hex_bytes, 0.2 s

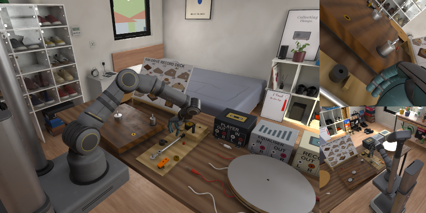R 63 568 839, -1 100 0, -63 -1 77, 26, tips 13 20 105, 17 58 105, 3 59 105. Base. Camera 1417, -1 44 90, 100 2 0

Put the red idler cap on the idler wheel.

75F6CA8AE8027FE889AE6800800800800800800800800800800800800
